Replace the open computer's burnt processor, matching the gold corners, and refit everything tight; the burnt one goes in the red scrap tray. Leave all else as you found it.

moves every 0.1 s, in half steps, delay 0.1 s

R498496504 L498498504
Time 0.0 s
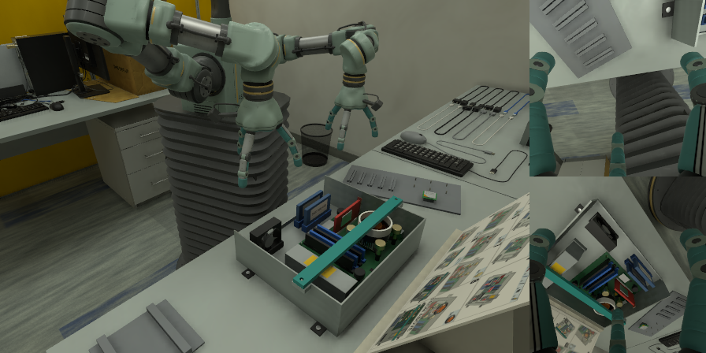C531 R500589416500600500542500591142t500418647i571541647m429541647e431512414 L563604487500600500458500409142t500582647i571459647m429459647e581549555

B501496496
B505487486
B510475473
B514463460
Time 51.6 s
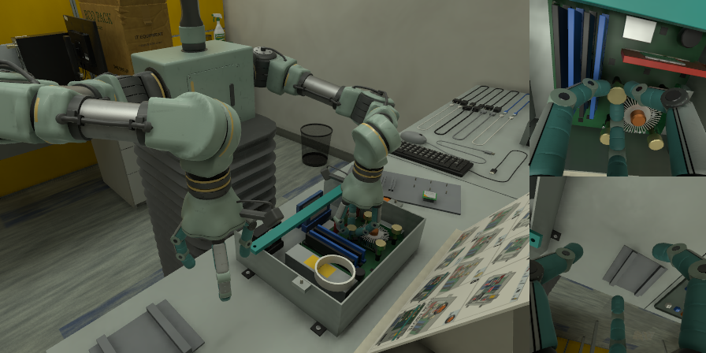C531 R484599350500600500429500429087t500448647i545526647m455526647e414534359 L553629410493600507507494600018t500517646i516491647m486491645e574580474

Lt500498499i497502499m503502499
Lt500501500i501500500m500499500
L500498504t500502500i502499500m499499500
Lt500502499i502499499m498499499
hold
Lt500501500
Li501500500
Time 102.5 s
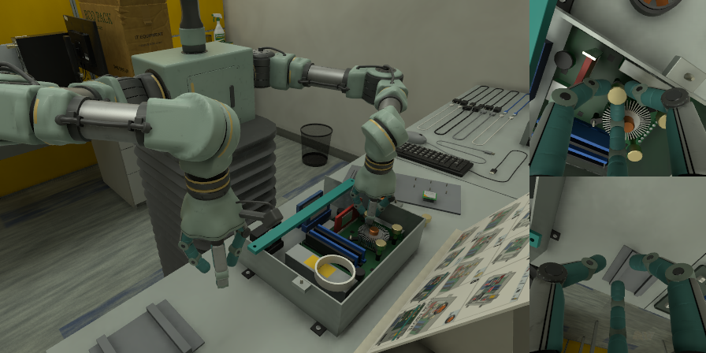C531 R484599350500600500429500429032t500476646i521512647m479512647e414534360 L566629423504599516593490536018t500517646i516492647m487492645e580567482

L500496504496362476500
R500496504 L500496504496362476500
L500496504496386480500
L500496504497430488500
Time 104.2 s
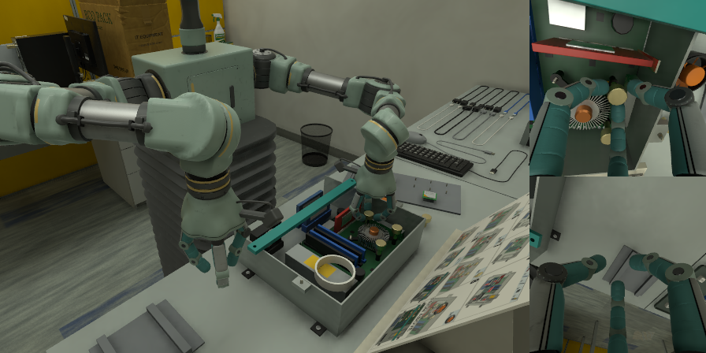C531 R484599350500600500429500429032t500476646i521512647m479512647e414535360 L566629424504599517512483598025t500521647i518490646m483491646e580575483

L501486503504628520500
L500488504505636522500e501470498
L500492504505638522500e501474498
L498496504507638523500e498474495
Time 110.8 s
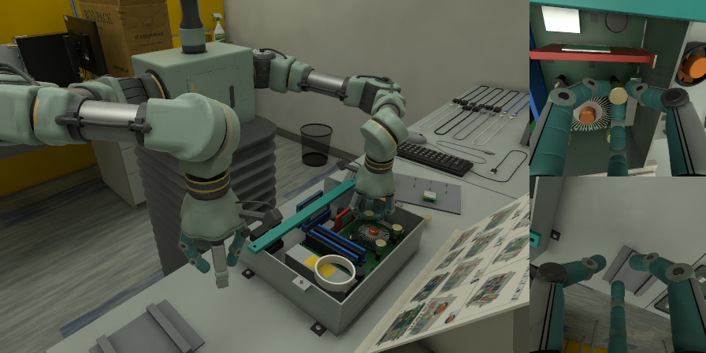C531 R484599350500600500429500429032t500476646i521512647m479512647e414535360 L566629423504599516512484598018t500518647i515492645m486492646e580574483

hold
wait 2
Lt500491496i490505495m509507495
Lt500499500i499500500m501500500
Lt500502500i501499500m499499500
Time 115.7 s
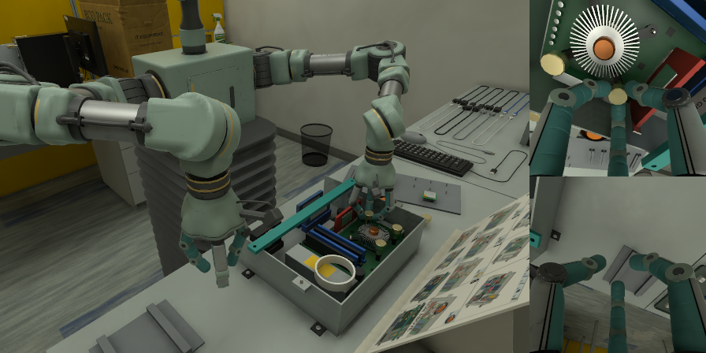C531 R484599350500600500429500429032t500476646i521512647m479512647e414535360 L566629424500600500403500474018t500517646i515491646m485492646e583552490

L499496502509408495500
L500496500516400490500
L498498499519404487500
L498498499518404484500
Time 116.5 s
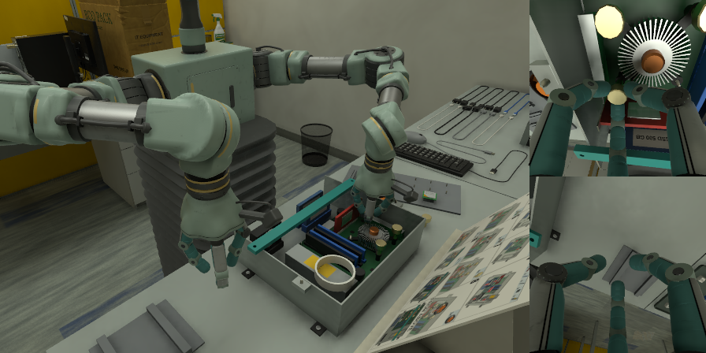C531 R484599350500600500429500429032t500476646i521512647m479512647e414534360 L566629423504599515476516404018t500516645i515491646m485491646e579554481

L500496504496354476500e501530498
L500498504494354475500
L500498504494352475500
L500496504494352475500
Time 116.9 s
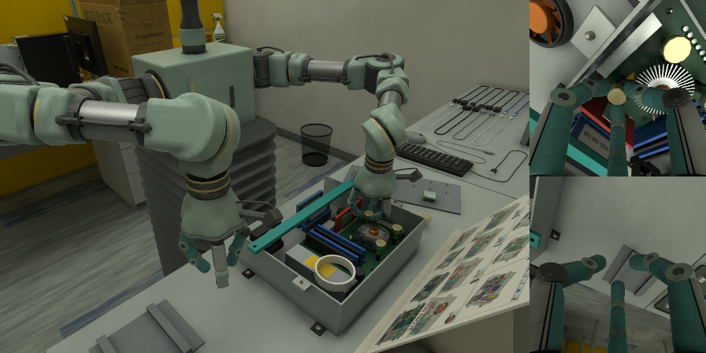C531 R484599350500600500429500429032t500476646i521512647m479512647e414535360 L566629423504599516559511420018t500516645i516491647m486491646e580559482

L500496504494354475500
L500496504496354476500i480510487m517513489
L500496504496354476500
L502498505494354475500e496540494
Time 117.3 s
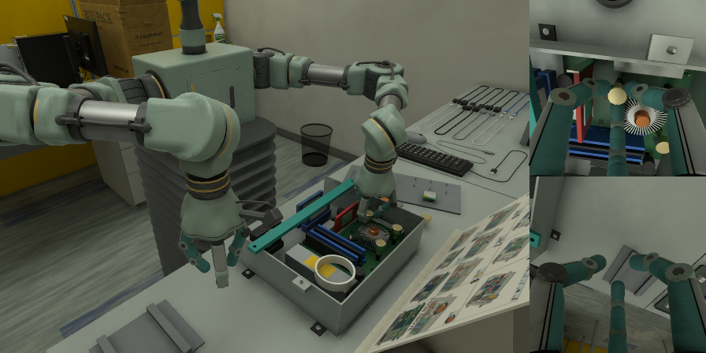C531 R484599350500600500429500429032t500476646i521512647m479512647e414535360 L566629423504599516600497494018t500517646i516492646m486492645e580564482

L502498505493356477500
L501498507492360479500
L501498507488372483500i483511490m519510489
L501498507483390490500
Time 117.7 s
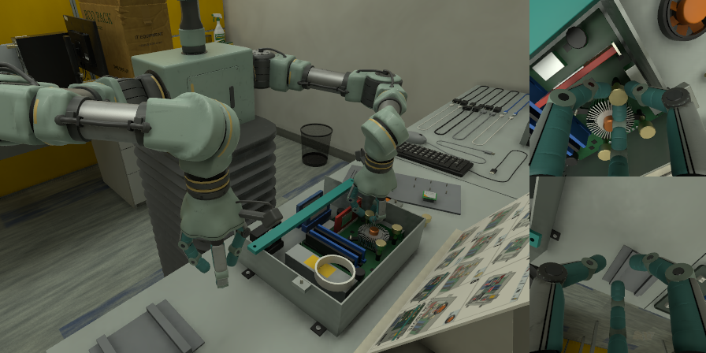C531 R484599350500600500429500429032t500476646i521512647m479512647e414535360 L566629423504599515568486572018t500517646i513491645m484494646e580570483

L501498507478404496500
L503498508476412500500
L501494507479416501500
L502488505487422500500
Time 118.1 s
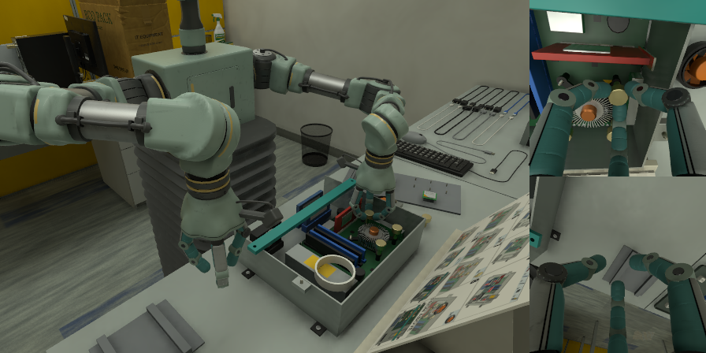C531 R484599350500600500429500429032t500476646i521512647m479512647e414535360 L566629424501600505513495599018t500517646i514491645m484493646e582578489

L501486503494440499500
L499490502498464499500
L499494502
Li484512491m520509489
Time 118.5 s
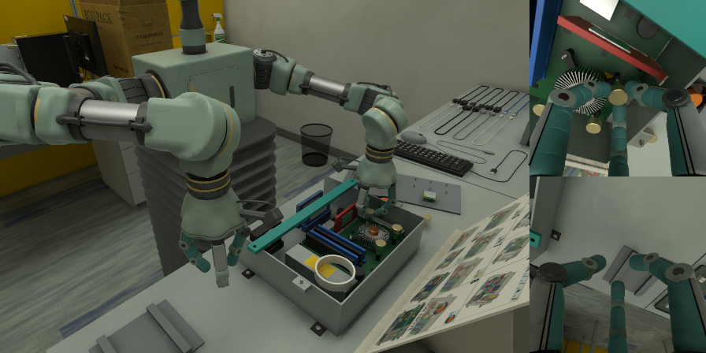C531 R484599350500600500429500429032t500476646i521512647m479512647e414535360 L566628424500600500475500597018t500517646i514491645m484493646e582582491

hold
hold
L499480502
L498458504500502500500i482511489m518511489
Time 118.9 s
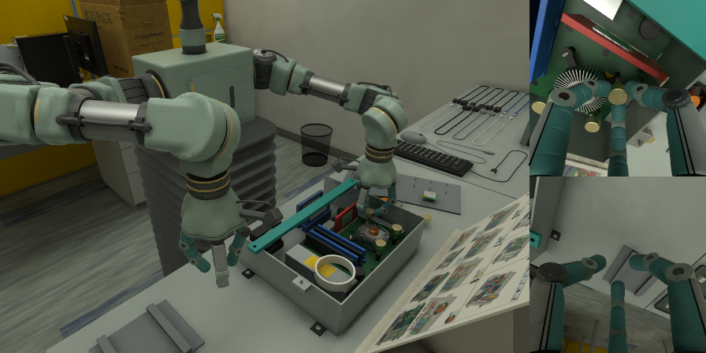C531 R484599350500600500429500429032t500476646i521512647m479512647e414535360 L566627424500600500473500596018t500517646i515492646m485492646e582582491

L500426504500504500500
L501408512500514500500
L504414537500552500500
L509436566500594500500
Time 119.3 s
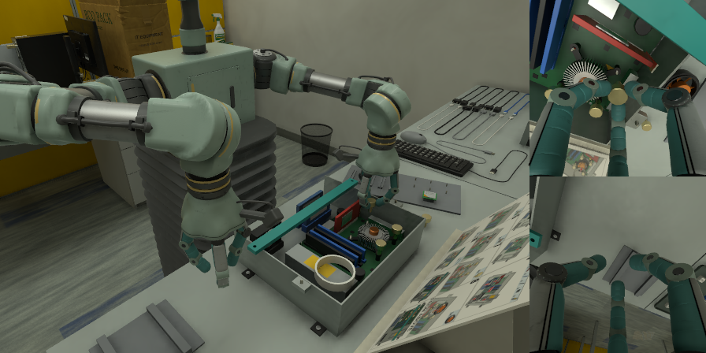C531 R484599350500600500429500429032t500476646i521512647m479512647e414535360 L566618424500600500476500597018t500517646i515492646m485492646e583575491

L513466588500626500500
L516484596500640500500
L517494599500644500500
L517498599502646501500
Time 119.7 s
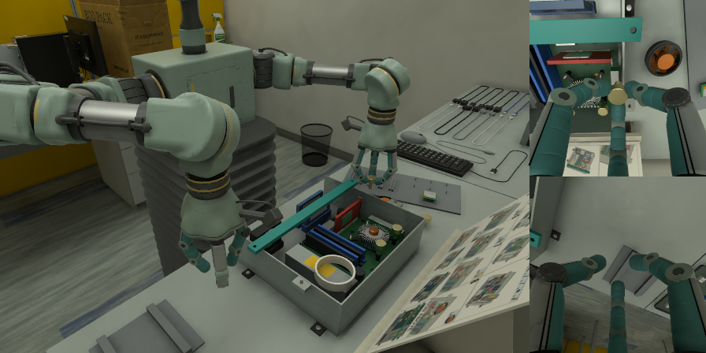C531 R484599350500600500429500429032t500476646i521512647m479512647e414535360 L568610437500600499539500592018t500517646i515492646m485492646e587565503

L515498598502646501500
L515500598502646501500
L515512598500646500500i481510489m517511490
L514530593500640500500
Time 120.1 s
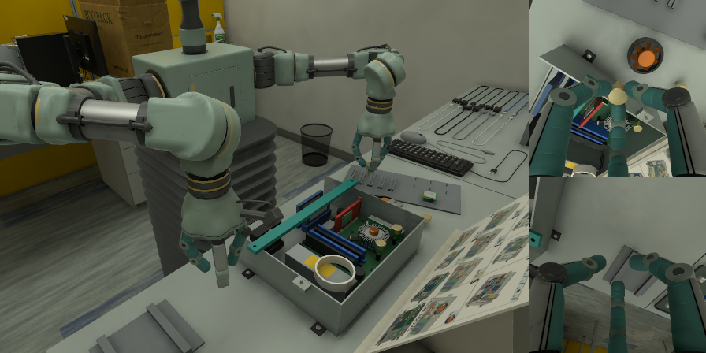C531 R484599350500600500429500429032t500476646i521512647m479512647e414535360 L571610453500600500596500530018t500517646i515492646m485492646e589560521

L509568570500606500500
L506598543500566500500
L502616519500532500500
L501610507
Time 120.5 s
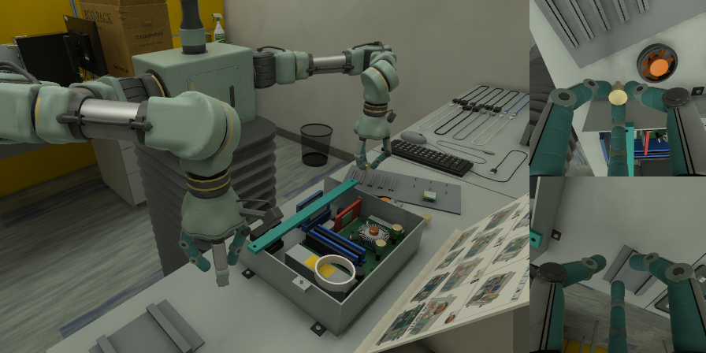C531 R484599350500600500429500429032t500476646i521512647m479512647e414535360 L574620466500600500593500463018t500517646i515492646m485493646e588562535

L498586504
L496560503
L497532501
hold
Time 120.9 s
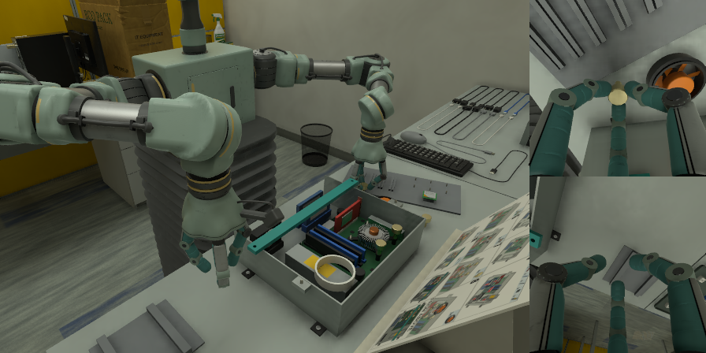C531 R484599350500600500429500429032t500476646i521512647m479512647e414535360 L574636467499600500591500458018t500517646i515492646m485493646e588570536

hold
hold
Lt500492496i491505495m509506495
Lt500501500i499500500m501500500
Lt500502500i501499500m499499500
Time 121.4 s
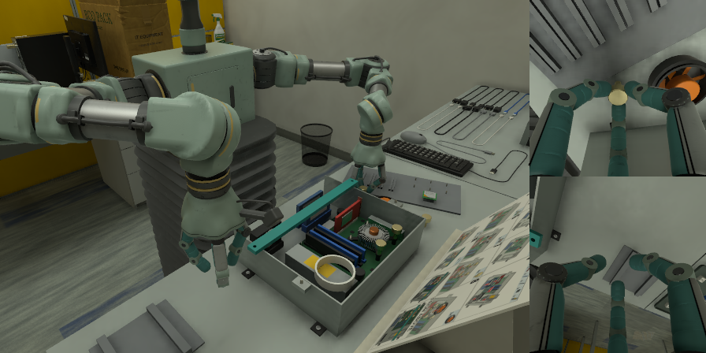C531 R484599350500600500429500429032t500476646i521512647m479512647e414535360 L574638467500600500591500458018t500518646i515492646m485493646e588571536

Lt500503500i502499500m498499500
Li502499500
hold
L499488502
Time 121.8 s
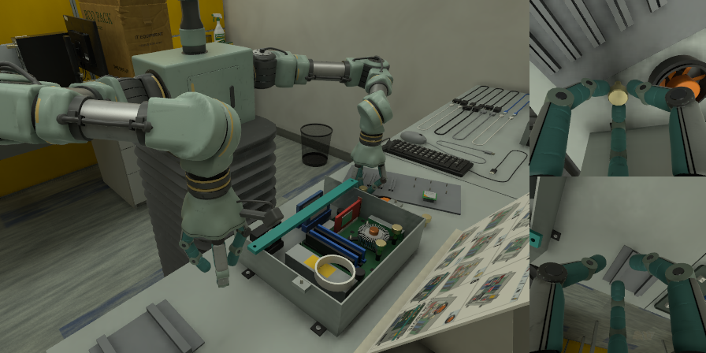C531 R484599350500600500429500429032t500476646i521512647m479512647e414535360 L574638467500600500591500458024t500521646i517490646m482491646e588571536

L499468502
L499438502i501500500m499499500
L497408501
L497394492501514498500t500501500i501499500m499498500
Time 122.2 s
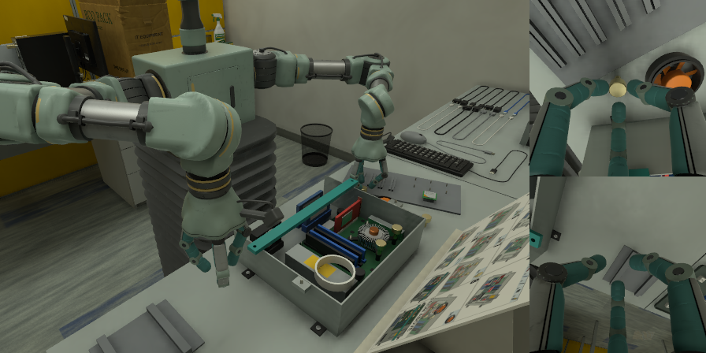C531 R484599350500600500429500429032t500476646i521512647m479512647e414535360 L574632467500600500591500458025t500521646i518490646m482491646e588569536

L494394475499542497500i501499500
L491418454498576495500
L489450435499606493500t500501501
L488478423500624491500
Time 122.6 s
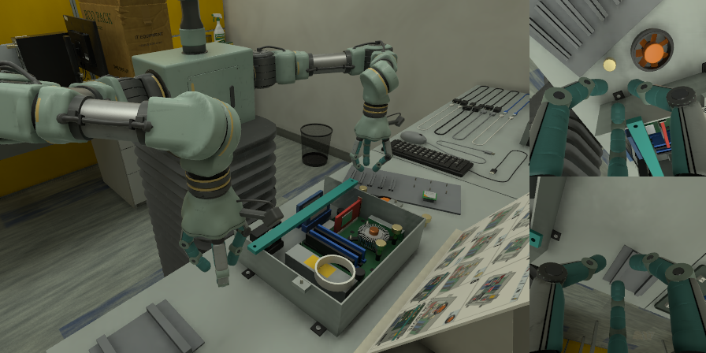C531 R484599350500600500429500429032t500476646i521512647m479512647e414535360 L573616462502600498576498435027t500522646i519489646m481490646e589560533

L488492417501634489500i501500500
L488496417501638489500
L488498417503638488500
L488498417503638488500
